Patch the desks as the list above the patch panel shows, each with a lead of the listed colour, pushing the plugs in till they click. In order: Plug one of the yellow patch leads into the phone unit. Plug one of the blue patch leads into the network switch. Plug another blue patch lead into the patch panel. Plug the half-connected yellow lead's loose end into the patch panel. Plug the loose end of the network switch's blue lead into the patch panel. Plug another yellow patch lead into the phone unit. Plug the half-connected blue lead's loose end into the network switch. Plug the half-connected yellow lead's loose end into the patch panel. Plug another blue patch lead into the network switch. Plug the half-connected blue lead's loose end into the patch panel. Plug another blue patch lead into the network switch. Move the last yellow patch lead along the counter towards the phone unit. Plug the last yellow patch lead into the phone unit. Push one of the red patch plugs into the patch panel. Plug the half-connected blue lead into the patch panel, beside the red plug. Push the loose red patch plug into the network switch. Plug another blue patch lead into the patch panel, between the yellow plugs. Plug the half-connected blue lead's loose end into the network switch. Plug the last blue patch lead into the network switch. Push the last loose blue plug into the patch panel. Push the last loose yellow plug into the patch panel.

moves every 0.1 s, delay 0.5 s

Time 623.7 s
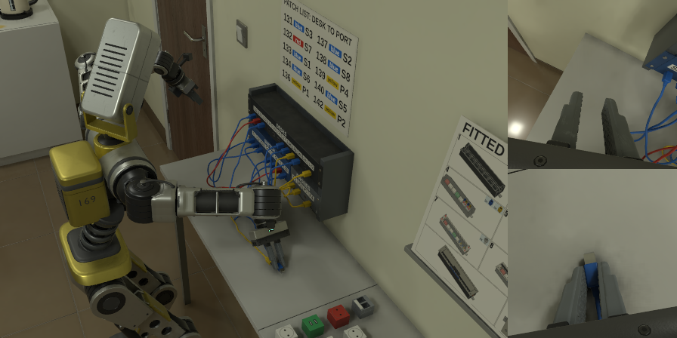C536 R520811560529577443411500455014e507726533 L452738691544582537564500423023e362709696

R476463522498482499500
R475463525499480500500e496475517
R475464528499479500500e494472521
R475464530499478500500e489465526
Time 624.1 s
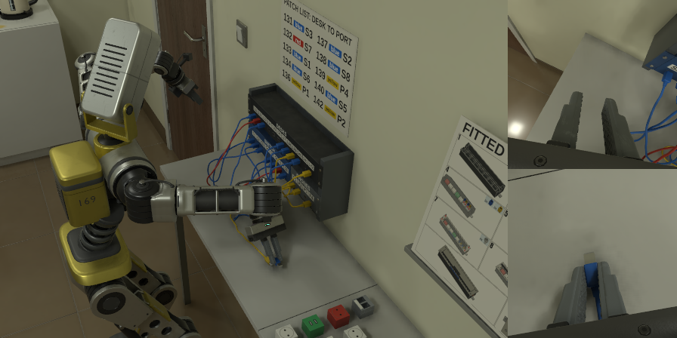C536 R517804561533576444414500449014e508722533 L452738691544582537564500423023e362708696

R475465532500478500500e486463526
R477466534500478500500e482461525
R479467536500478500500e481466522
R482469539500479500500e483475518
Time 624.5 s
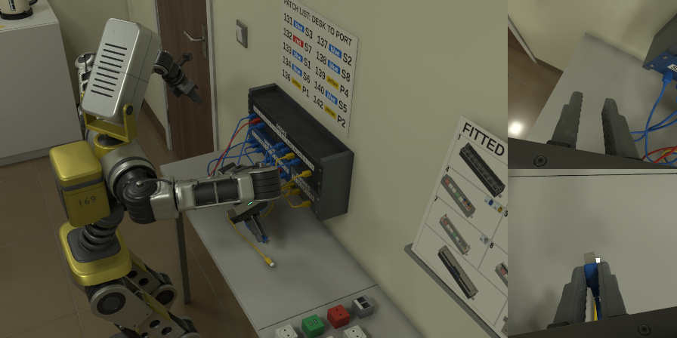C536 R507788570548575454430500428014e507713538 L452739691544582537564500423023e362709696

R485471542500479501500e486482514
R488471545500478501500
R489471546500478500500
R491473545501479500500
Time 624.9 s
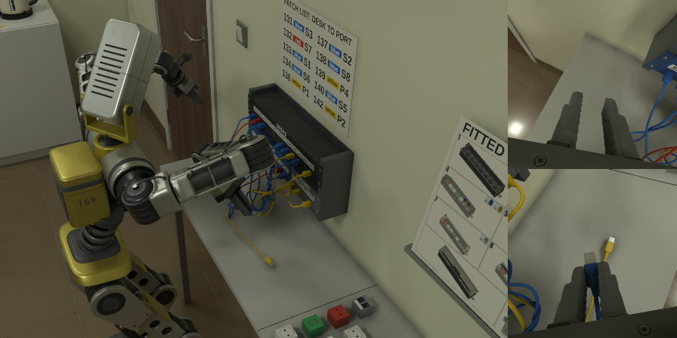C536 R496773584561574472458500409014e501697549 L452738691544582537564500423023e362709696

R494476543501481500500
R500480541501483500500
R506484539500485500500
R511488536500486500500
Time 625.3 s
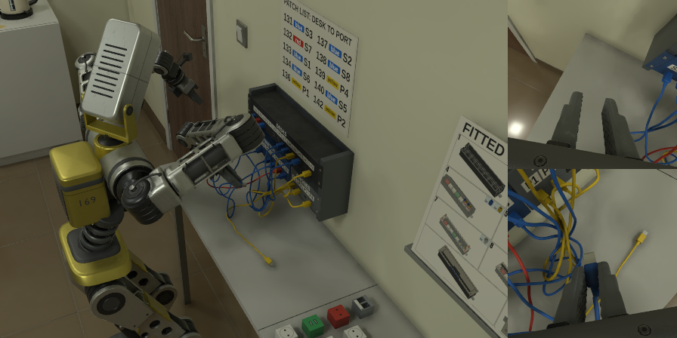C536 R489760602566574492489499401014e494688556 L452738691544582537564500423023e362709696

R514491534501488500500
R516493532501489500500
R517494529500491500500
R519496525500493500500
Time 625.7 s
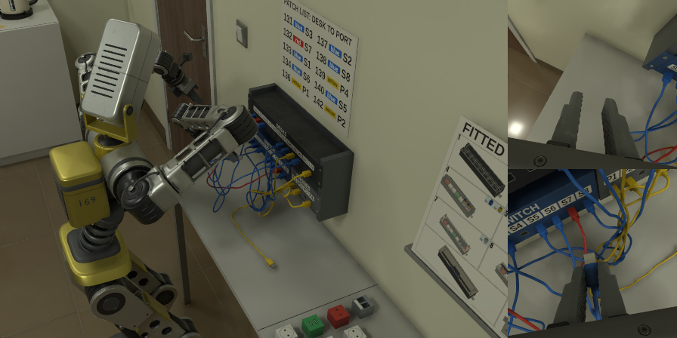C536 R487748623565574513520500402014e490685560 L452738691544582537564500423023e362709696

R521498521501495500500
R522499516
R521500512
R516501508
